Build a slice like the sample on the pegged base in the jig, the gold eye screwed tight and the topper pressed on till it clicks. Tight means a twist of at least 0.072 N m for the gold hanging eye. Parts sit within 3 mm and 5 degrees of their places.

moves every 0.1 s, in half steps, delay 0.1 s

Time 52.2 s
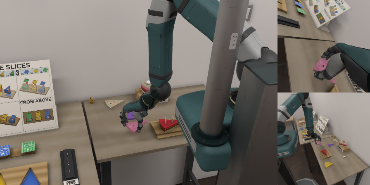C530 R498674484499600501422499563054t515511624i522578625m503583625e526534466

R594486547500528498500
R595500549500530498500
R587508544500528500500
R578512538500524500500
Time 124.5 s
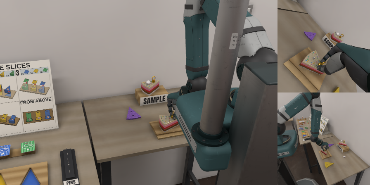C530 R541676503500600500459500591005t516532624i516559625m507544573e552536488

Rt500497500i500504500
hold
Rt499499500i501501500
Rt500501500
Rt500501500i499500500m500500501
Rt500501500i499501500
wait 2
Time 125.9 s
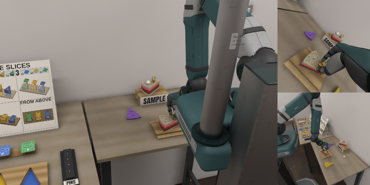C530 R541676503500600500459500591009t515530625i515564625m507544574e552536488

Ri500496500
Rt500500499i500496500
Rt500502499i500499500
Rt501507498i501495498m500500498
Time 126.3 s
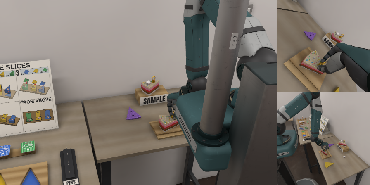C530 R541676503500600500459500591004t515533625i515561626m507544574e552536488

Rt501508498m500500497
hold
Rm500500497
Rm500500497
Rm500500497
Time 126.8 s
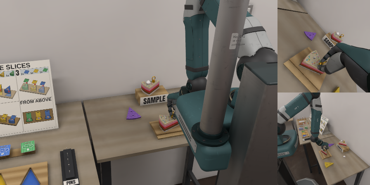C530 R541676503500600500459500591002t515535624i516561625m507544571e552536488

hold
Rm500500497
hold
hold
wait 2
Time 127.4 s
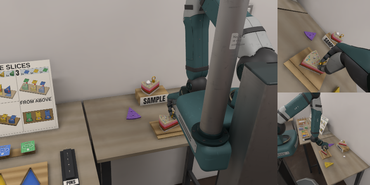C530 R541676503500600500459500591002t515535624i516561625m507544566e552536488

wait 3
Rt500503499i500497499m500500501
Rt500496500i500504500m500500502
Rt499495500i501505500m500500503
Rt495497500i505503500m500500503
Rt490501500i509499500m500500503
Rt488505500i511495500
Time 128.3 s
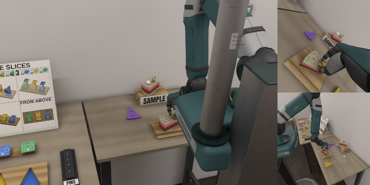C530 R541676503500600500459500591008t512531624i519565625m507544569e552536488

Rt492507500i508494500m500500502
Rt498507500i503494500
Rt504508500i498493499
Rt506508499i495492498m500500501
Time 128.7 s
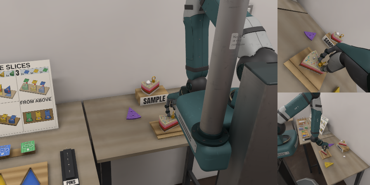C530 R541676503500600500459500591000t503539624i527557625m507544572e552536488

Rt507505500i496495499
Ri497497499
Rt507503499i497497499m500500501
Rt508503498i497497498
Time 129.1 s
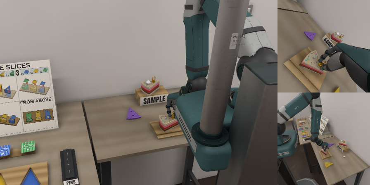C530 R541676503500600500459500591000t505539625i524556625m507544573e552536488

Rt509504498i496497498
Rt509504498i496497498
Rt508505498i495496498
Rt508506498
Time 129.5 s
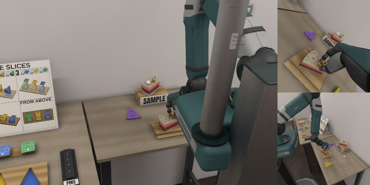C530 R541676503500600500459500591001t510536624i520559625m507544573e552536488

hold
Rt504500500i498502501
Rt503497500i498505501
Rt502496499i499506500
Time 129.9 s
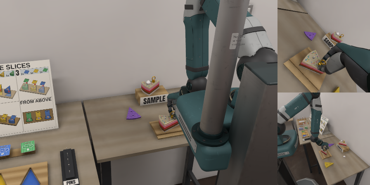C530 R541676503500600500459500591004t514533624i515561625m507544573e552536488

Rt498497500i502505500
Rt492500500i507501500
R502500500t488504500i511497500
Rt489507500i511494500
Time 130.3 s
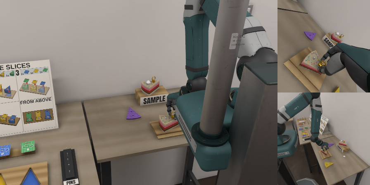C530 R541676503500600500459500591008t508532624i522564625m507544573e552536488

Rt495507499i506493499
Rt502508500i500493499
Rt506508499i496492498
Rt507506500i495494499
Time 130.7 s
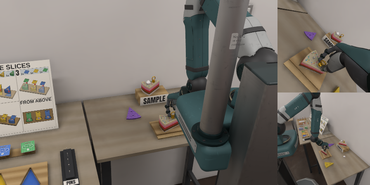C530 R541676503500600500459500591000t505539624i526556624m507544573e552536488

hold
Rt506504499i497497499
Rt507504499i497497499
Rt508504498i496497498
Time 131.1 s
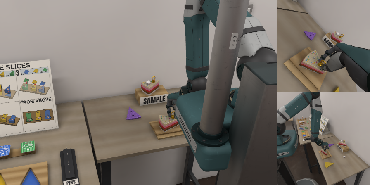C530 R541676503500600500459500591000t506539624i524557625m507544573e552536488

Rt509504498i496497498
Rt509505498i496496498
Rt509506498i496495498
hold
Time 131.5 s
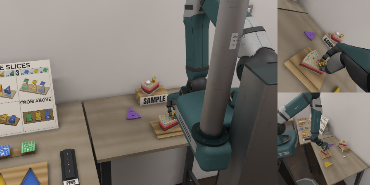C530 R541676503500600500459500591001t511535624i518559625m507544573e552536488

Rt505500500i498501500
Rt503498500i499504500
Rt502496499i499506500
Rt500497499i501505500
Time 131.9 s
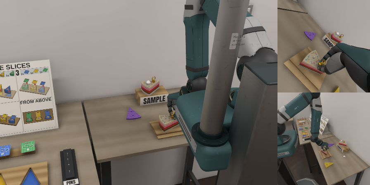C530 R541676503500600500459500591005t515533624i516562625m507544573e552536488

Rt494499500i505502500
Rt489502500i510498500
Rt487506500i511494500
Rt492507500i508493500
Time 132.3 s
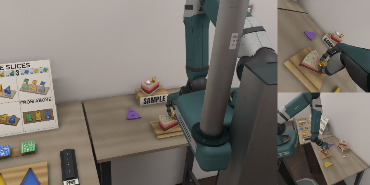C530 R541676503500600500459500591007t508532624i523564625m507544573e552536488

Rt499508500i502493500
Rt505508499i497492498
Rt507508499i495492498
Rt506504500i496496499
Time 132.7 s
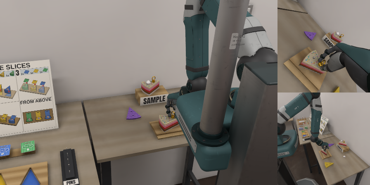C530 R541676503500600500459500591000t505540624i526556625m507544573e552536488

Rt506503500
Rt507503499i497497498
Rt507504498i496497498
Rt508504498i496497498
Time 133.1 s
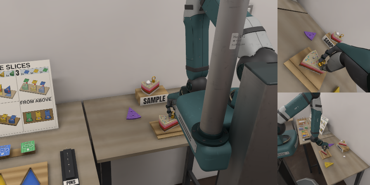C530 R541676503500600500459500591000t507538624i523557625m507544573e552536488

Rt508505498i495496498
Rt509505498
Ri497495498
Rt507507498
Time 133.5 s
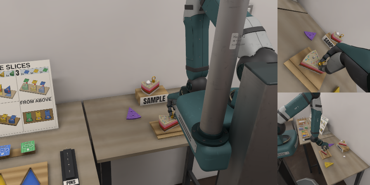C530 R541676503500600500459500591001t512535624i518559625m507544573e552536488

Rt503499500i498503500
Rt503496500i499505500
Rt501496500i499506501
Rt497497500i503504501
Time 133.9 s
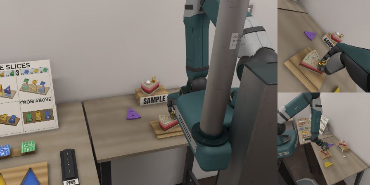C530 R541676503500600500459500591006t515532624i516563625m507544573e552536488

Rt491501500i508500500
R500500500t488505500i512496500
Rt489507500i510494500
Rt495507499i504493499
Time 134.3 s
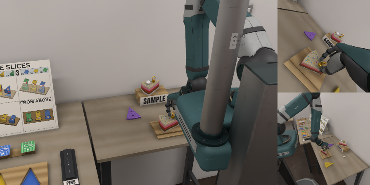C530 R541676503500600500459500591004t504534624i527562625m507544573e552536488

Rt502508499i498492498
Rt506508499i495492498
Rt507505500
Rt506504500
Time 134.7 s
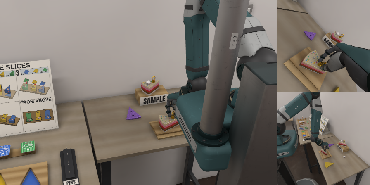C530 R541676503500600500459500591000t504540624i525556624m507544573e552536488

Rt507503499i498497499
Rt508504499i497498499
Rt509504498i496498498
Rt509504498i495497498
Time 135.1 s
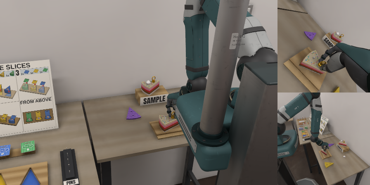C530 R541676503500600500459500591000t507538624i523557625m507544573e552536488

Rt509505498i495496498
Rt509506498
Ri498495499
Rt505500500i499502501
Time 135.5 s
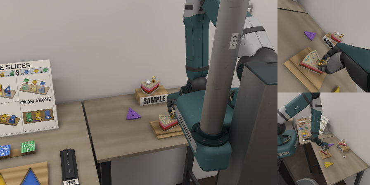C530 R541676503500600500459500591002t513535624i516559625m507544573e552536488

Rt503497500i499504500
Rt502496500i499506500
Rt499497500i501505500
Rt493500500i506502500
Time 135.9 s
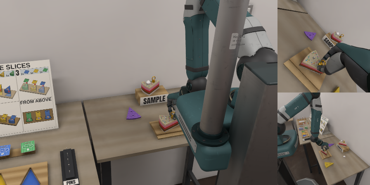C530 R541676503500600500459500591007t516532624i515564625m507544573e552536488

Rt489503500i511497500
Rt488506500i511494500
Rt493507500i506493500
Rt500508499i501493499
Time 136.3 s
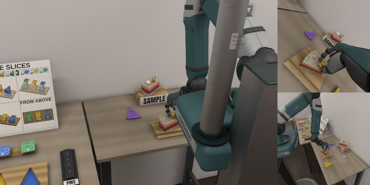C530 R541676503500600500459500591002t503535625i528560625m507544573e552536488

Rt505509499i496492499
Rt507508499i496493498
Rt506504500i496496499
Rt507504499
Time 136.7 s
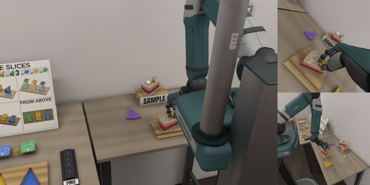C530 R541676503500600500459500591000t505539624i525556625m507544573e552536488

Ri497497498
Rt507504498i496497498
Rt508504498i495496498
Rt509504498i495496498
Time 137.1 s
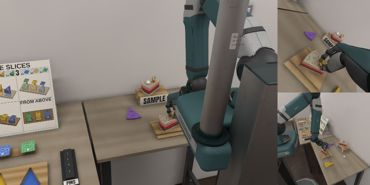C530 R541676503500600500459500591000t507538624i522558625m507544573e552536488

Rt509506498i496495498
Rt508507498
hold
Rt503499499i499503500
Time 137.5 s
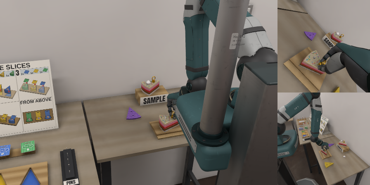C530 R541676503500600500459500591002t514535624i516560625m507544573e552536488

Rt502496499i498506500
Rt500496500i499505500
Rt495497500i504503500
Rt490501500i510499500
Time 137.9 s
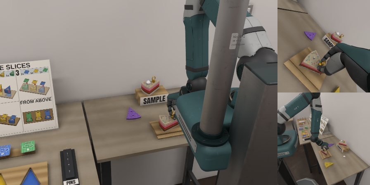C530 R541676503500600500459500591008t515531624i515565625m507544573e552536488

Rt488505500i512495500
Rt491507500i509493500
Rt497508500i503493500
Rt503508500i497492499
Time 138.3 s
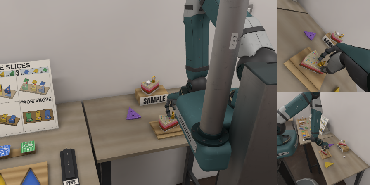C530 R541676503500600500459500591001t503536624i528560625m507544573e552536488

Rt507508499i495492498
Rt507505500i496495499
Ri497497499
Rt507503499
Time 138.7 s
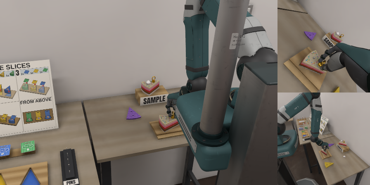C530 R541676503500600500459500591000t505539625i524556625m507544573e552536488

Rt508504498i497497498
Rt509504498i496497498
Rt509505498i495497498
Rt509505498i495496498
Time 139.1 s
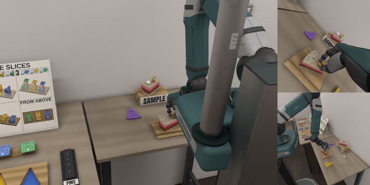C530 R541676503500600500459500591000t508537624i521558625m507544573e552536488

Rt508506498
Rt507507498
Rt504500500i499502500
Rt503497500i499505500
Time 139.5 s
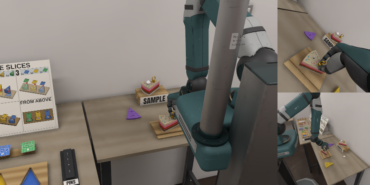C530 R541676503500600500459500591003t514534624i516560625m507544573e552536488

Rt502496499i498506500
Rt498497499i502504500
Rt492500500i507501500
Rt488504500i512496500
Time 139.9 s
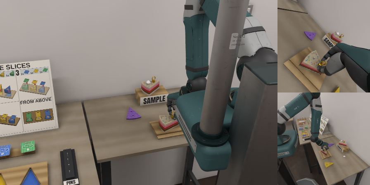C530 R541676503500600500459500591009t514531624i517565625m507544573e552536488

Rt489506500i511494500
Rt494507500i505493500
Rt501508500i499493499
Rt506509499i496492498
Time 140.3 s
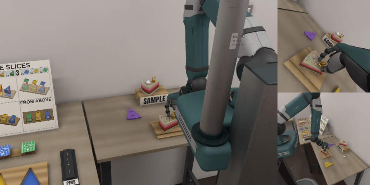C530 R541676503500600500459500591000t503538624i527558625m507544573e552536488

Rt508506500i496494499
hold
Rt506503499i497497499
Rt507504498i496497498
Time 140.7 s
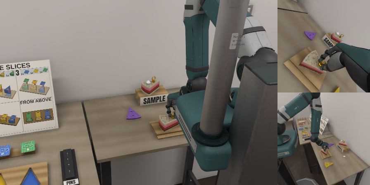C530 R541676503500600500459500591000t506539624i524556625m507544573e552536488

Rt508504498i496498498
Rt509504498i496497498
Rt509505498i496496498
Rt509506498i496496498
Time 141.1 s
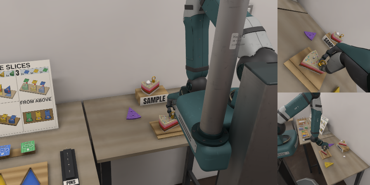C530 R541676503500600500459500591001t510536624i520559625m507544573e552536488

hold
Rt505500500i498502500
Rt503498500i498504501
Rt503496500i499506501
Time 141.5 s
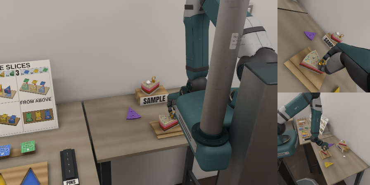C530 R541676503500600500459500591003t514534624i516561625m507544573e552536488

Rt500497500i500505500
Rt494499500i505502500
Rt489502500i510498500
Rt488506500i512494500
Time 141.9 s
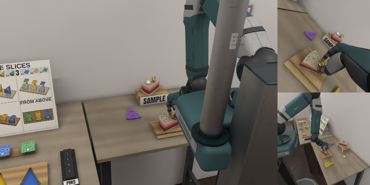C530 R541676503500600500459500591008t510531624i520565625m507544573e552536488

Rt492507500i508493500
Rt499508499i502493499
Rt504508499i496492498
Rt507508499i495492498
